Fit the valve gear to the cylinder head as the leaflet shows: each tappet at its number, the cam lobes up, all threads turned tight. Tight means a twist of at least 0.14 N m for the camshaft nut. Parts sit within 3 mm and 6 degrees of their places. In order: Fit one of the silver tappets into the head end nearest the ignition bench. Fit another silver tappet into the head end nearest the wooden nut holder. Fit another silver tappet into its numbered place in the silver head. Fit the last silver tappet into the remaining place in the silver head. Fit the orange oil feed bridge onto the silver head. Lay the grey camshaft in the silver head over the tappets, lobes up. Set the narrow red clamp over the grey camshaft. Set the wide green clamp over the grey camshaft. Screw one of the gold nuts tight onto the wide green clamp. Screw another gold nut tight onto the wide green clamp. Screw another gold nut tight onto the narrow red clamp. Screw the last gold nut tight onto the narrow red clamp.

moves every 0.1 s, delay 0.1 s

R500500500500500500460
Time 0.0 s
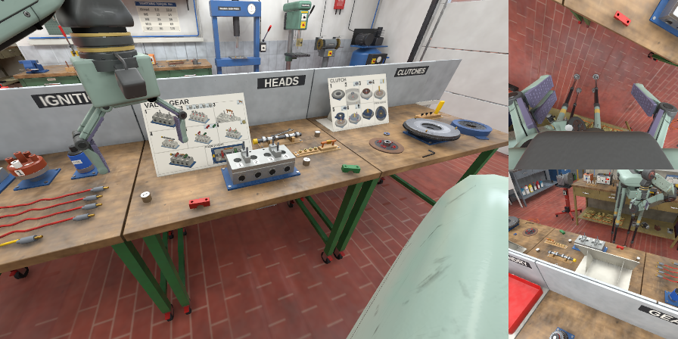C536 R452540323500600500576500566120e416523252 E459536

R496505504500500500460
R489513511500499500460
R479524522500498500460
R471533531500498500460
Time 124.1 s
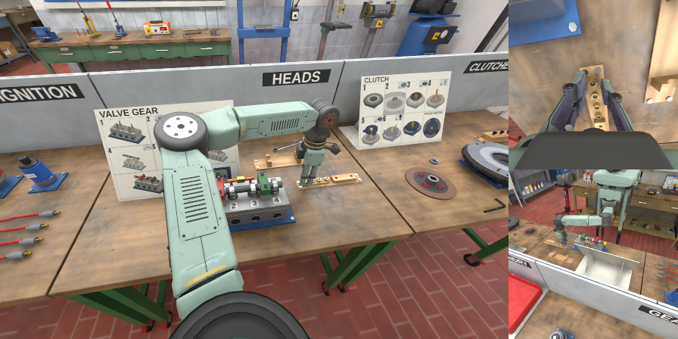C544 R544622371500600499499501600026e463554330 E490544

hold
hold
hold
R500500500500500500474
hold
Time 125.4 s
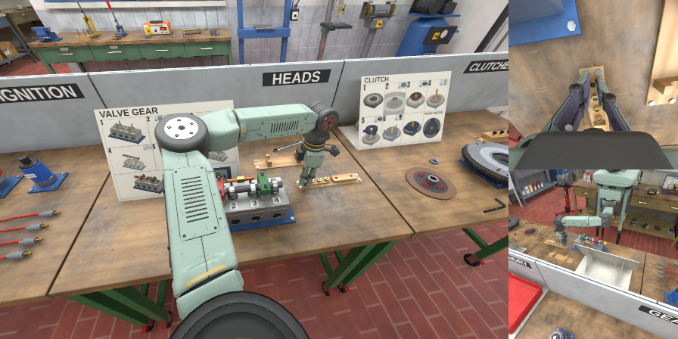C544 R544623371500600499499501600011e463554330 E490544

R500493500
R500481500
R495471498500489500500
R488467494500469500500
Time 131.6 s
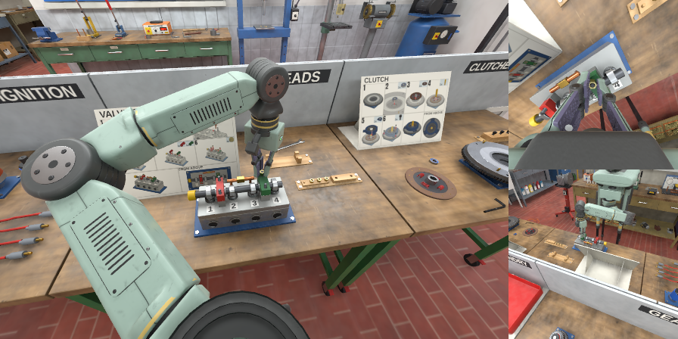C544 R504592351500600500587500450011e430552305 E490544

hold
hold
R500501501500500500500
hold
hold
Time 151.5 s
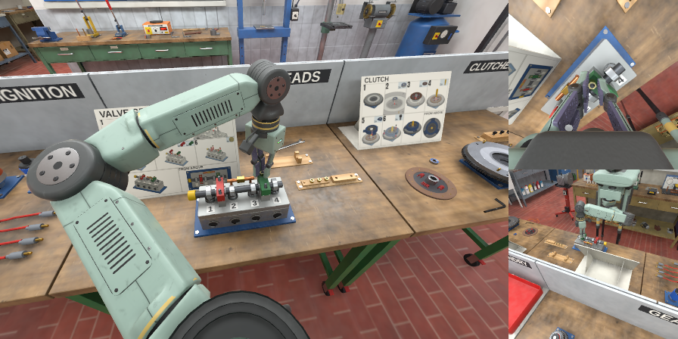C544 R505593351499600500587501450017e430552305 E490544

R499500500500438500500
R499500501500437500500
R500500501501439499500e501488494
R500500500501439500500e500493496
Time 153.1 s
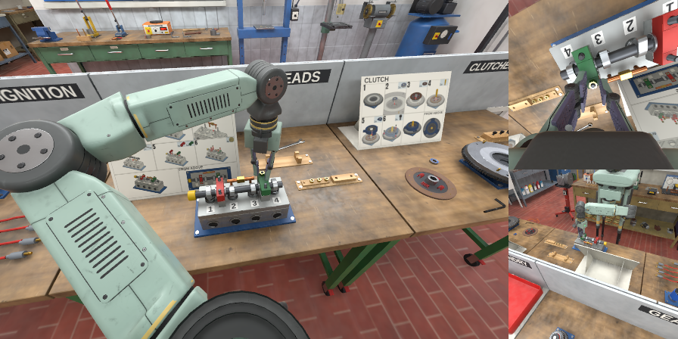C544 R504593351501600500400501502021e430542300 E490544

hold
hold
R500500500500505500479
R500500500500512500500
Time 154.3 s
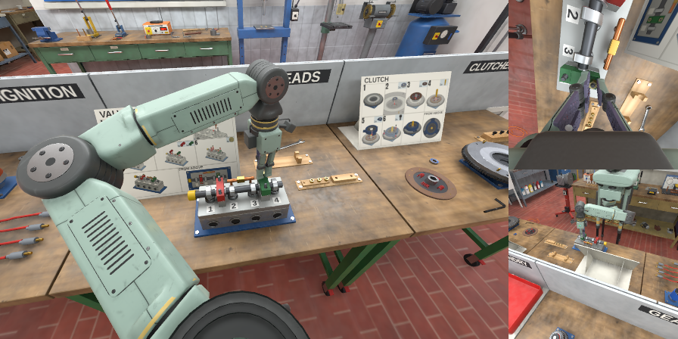C544 R504593351500600499480501598011e430549304 E490544

R502500500500561500500e501502502
R502500500500560500500e501498500
R502500500500562500500e501500501
R501500500500561500500e501498500
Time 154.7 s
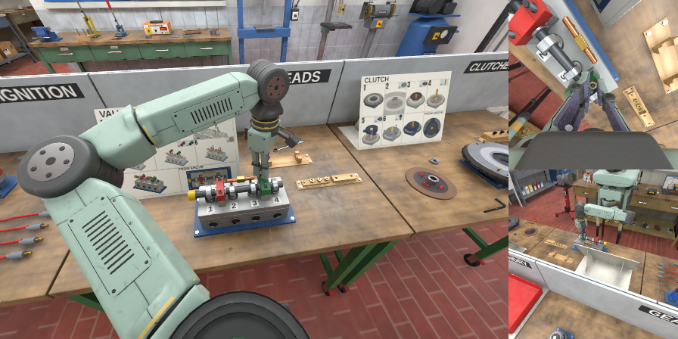C544 R504593351499600500554501584011e430549304 E490544

R501500500499560500500e500499500
R501500500499561500500e500497499
R501500500500561500500e500500500
R501500500500562500500
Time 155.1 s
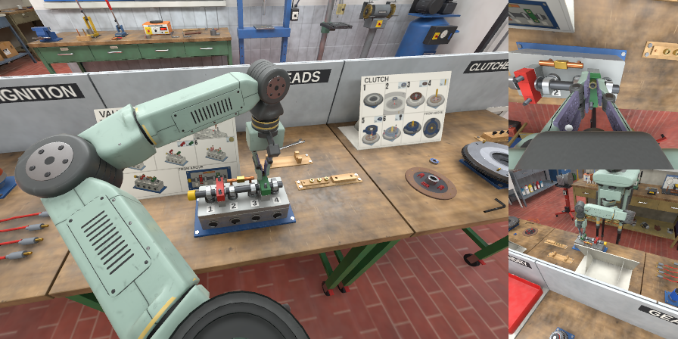C544 R504593351499600500599501513011e430549304 E490544

R501500500500562500500
R501500501500558499500
R501499500500537499500
R501499500500515500500
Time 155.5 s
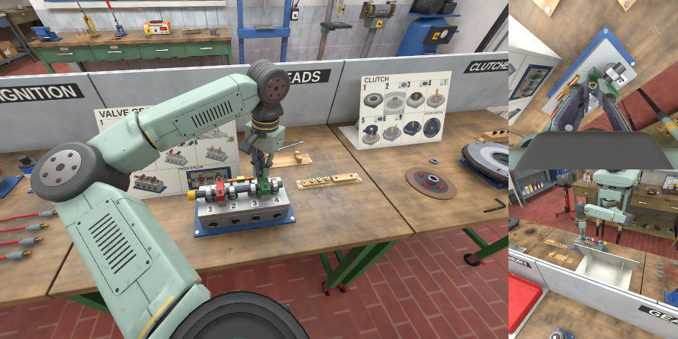C544 R504593351499600500574501432012e430555306 E490544

hold
hold
R501499500500479500510
R501499500500458500500e499482493
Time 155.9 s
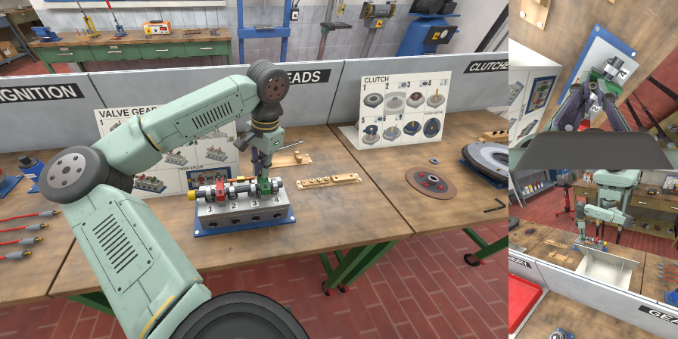C544 R504593351499600500566500425011e430555307 E490544

R501499500501449500500
R500500500500449500500
R500500500500449500500
R500500501500448500500
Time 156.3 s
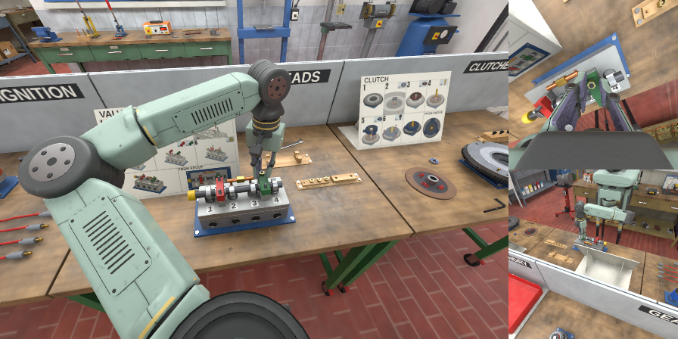C544 R505593351499600500599501486021e430547304 E490544

R500500500500449500500
R499500500500450500500
R499500501501449500500e501488494
R500499501501454500500e500497498
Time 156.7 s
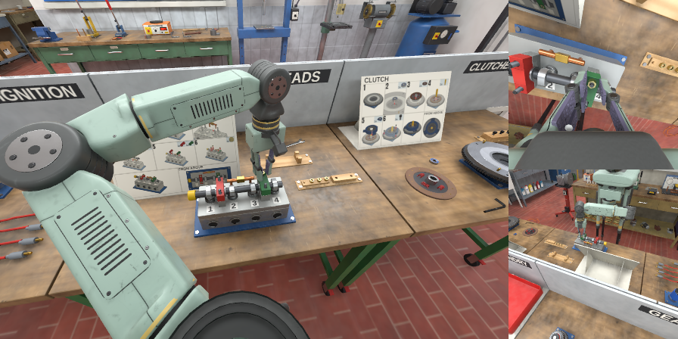C544 R505593351499600499583501556021e431540301 E490544

R500500500500470499500
R500500500500489499500
R500500500500498500500
hold
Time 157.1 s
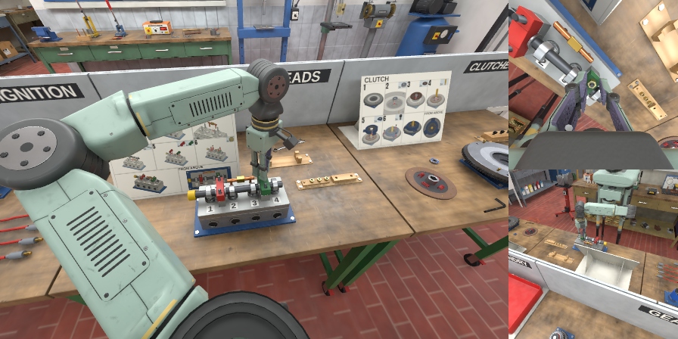C544 R505593352500600500557500582021e431540300 E490544

R500500500500501500479
R500500500500504500500
R500500500500511500500
R500500500500530500500
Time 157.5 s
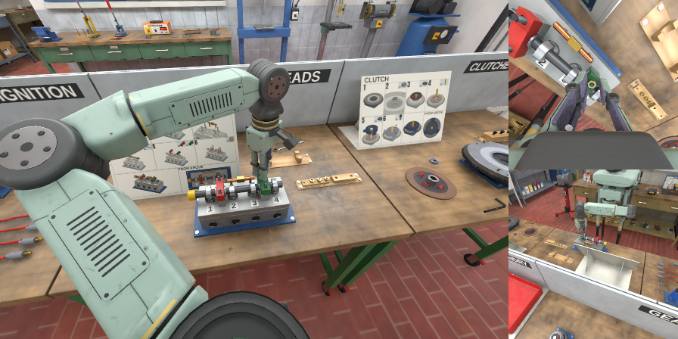C544 R505593352500600500559500581018e431541301 E490544

R501500500500550500500
R501500499500560500500
R501500499500562500500e499518508
R501500499500563500500e500506503
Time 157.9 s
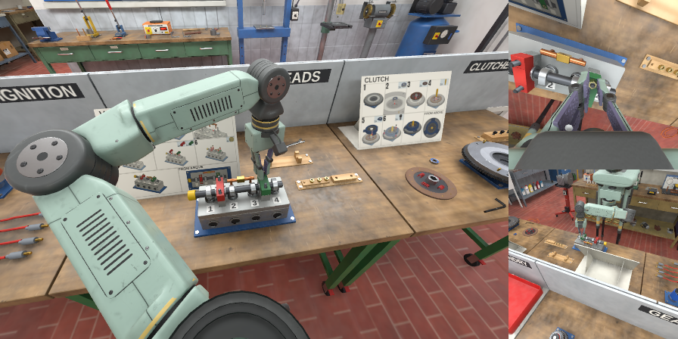C544 R504593351499600500598501522012e430549304 E490544

R501500500499558500500
R501500501500539500500
R501500500
hold
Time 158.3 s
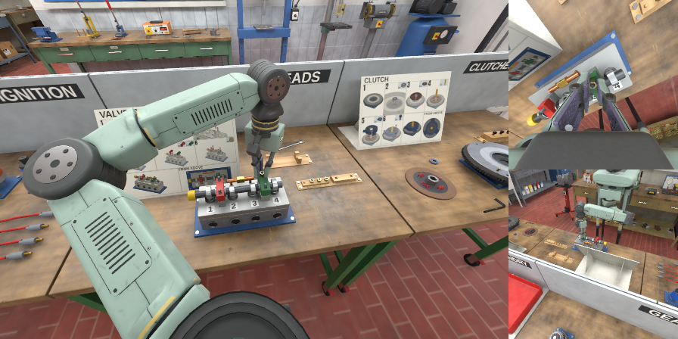C544 R504593351499600500591501459011e430552305 E490544

R501500500500501500500
hold
hold
R501500500500522500500
R501500500500539500500e500511504
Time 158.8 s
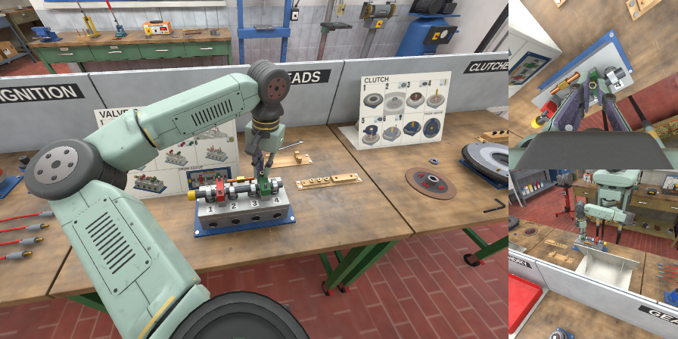C544 R504593351499600500589501454011e430552305 E490544

R501500500500531499500
R501500500500513499500
R501500500500503500500
hold
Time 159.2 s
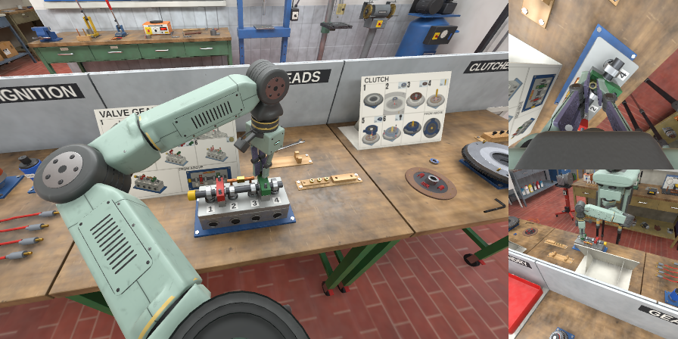C544 R504593351500600501567501426011e430555306 E490544

R501500500500500500514
hold
hold
hold
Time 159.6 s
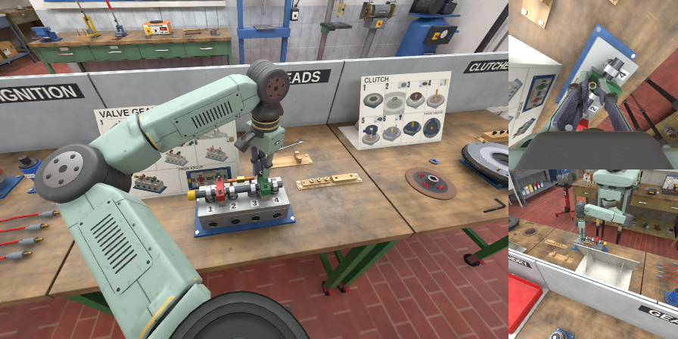C544 R505593351500600500567501425019e430555306 E490544

R500500500
hold
R500498500
R501488500500499500500
R504479502500494500500
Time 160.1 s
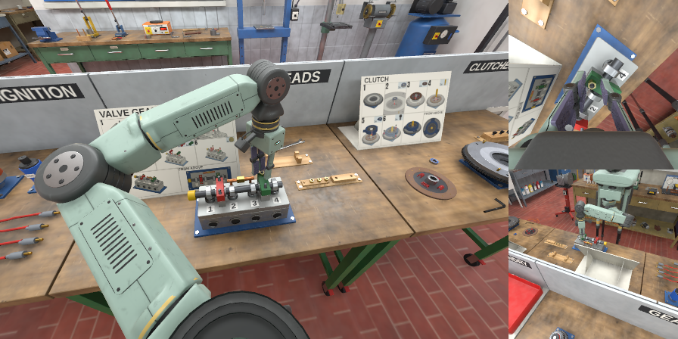C544 R505592351500600500567501426025e430554306 E490544

R515484509500477500500
R528496517500459500500
R536507521500448500500
R537513521500446500500
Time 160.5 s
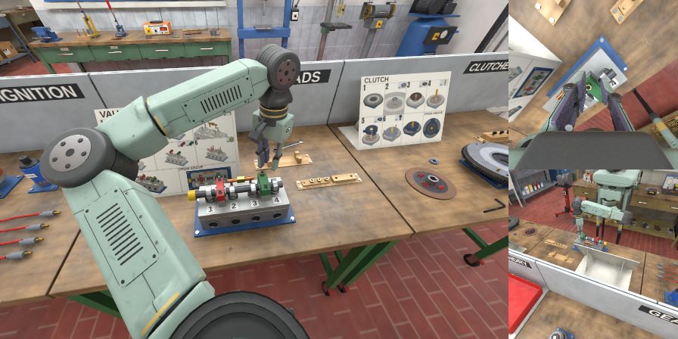C544 R511587355499600500587501451025e436548310 E490544

R538516520500444500500
R538519518501443500500e533486517
R538522516501443500500e530498518
R538524514501443499500e530509521
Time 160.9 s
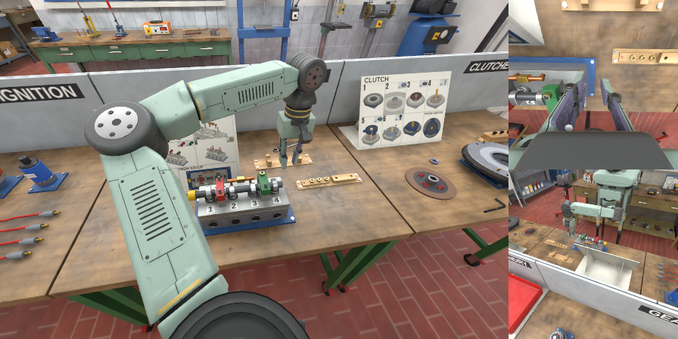C544 R526593363499600499596502527025e450542318 E490544

R537525513501444499500e530508519
R536525512501445500500
R535524511501447500500
R530524510501454500500
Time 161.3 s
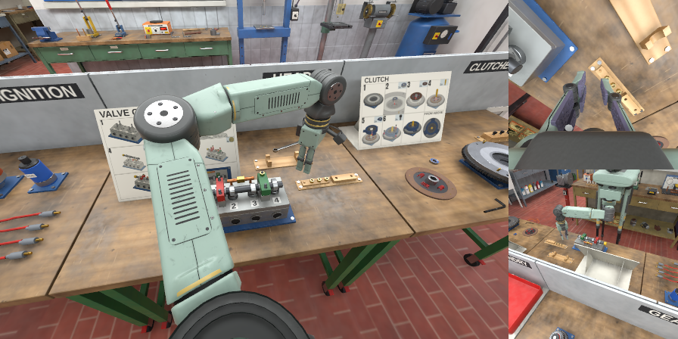C544 R542603369499600499546501589025e463544326 E490544

R519524507501470499500
R509524503501485499500
R502518501
R501509500
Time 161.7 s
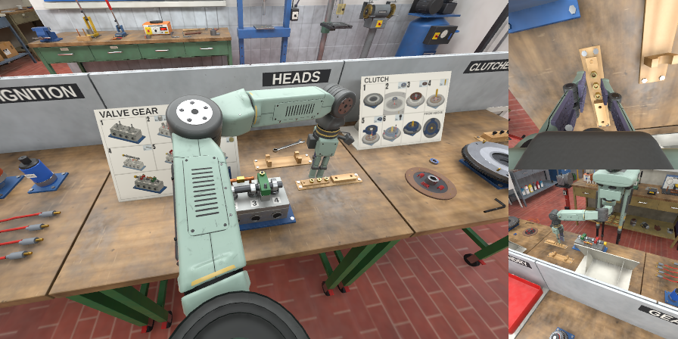C544 R551614372500600499499501600025e471547330 E490544

hold
hold
R499501500
hold
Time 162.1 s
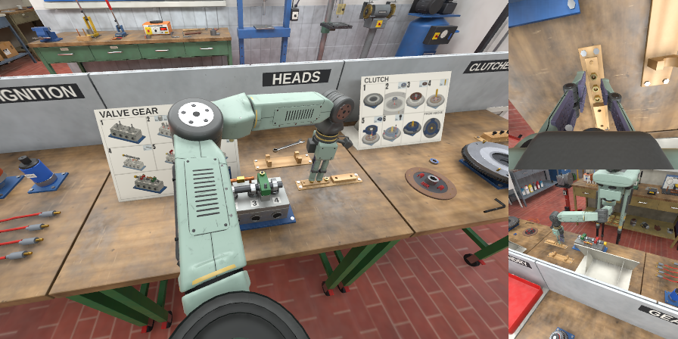C544 R551616372500600500499500600025e471547330 E490544

hold
hold
R500505501
R499511501500499500500
R499515501
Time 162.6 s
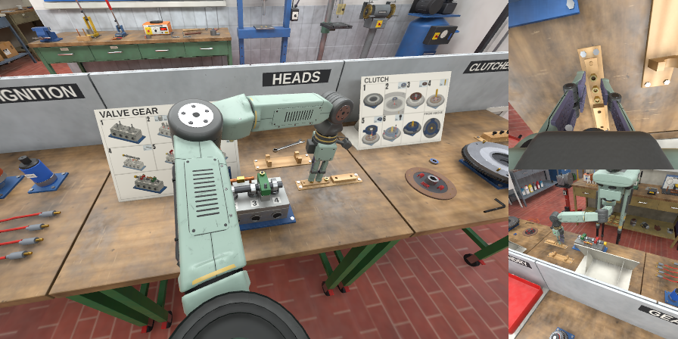C544 R551617372500600500499500600025e471548331 E490544

R500514500
R500510500
R500507500
hold
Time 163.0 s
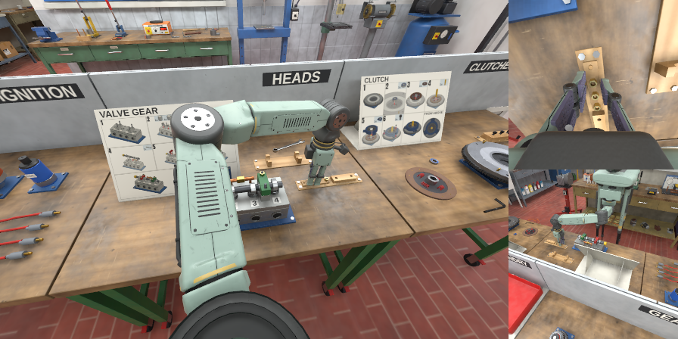C544 R551623372500600500498500600025e471550331 E490544

hold
hold
R500500500500500500475
hold
hold
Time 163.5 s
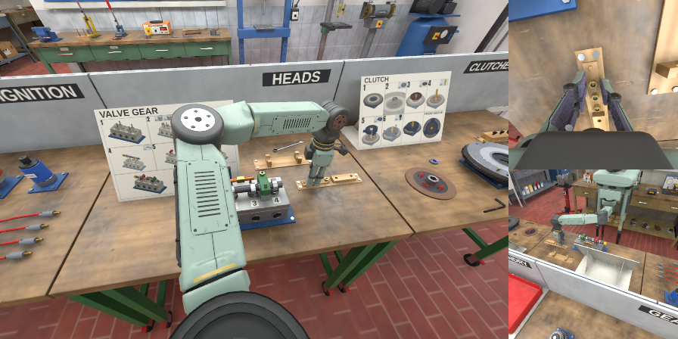C544 R551623372500600500499500600022e471551331 E490544

hold
hold
hold
hold
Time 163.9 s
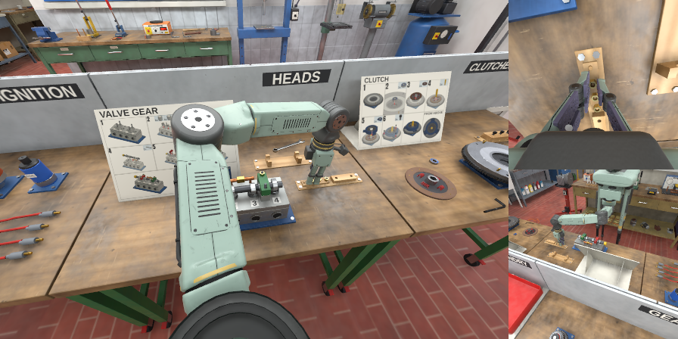C544 R551623372500600500499500600012e471551331 E490544

hold
R500498500
R500487500
R498475499500497500500
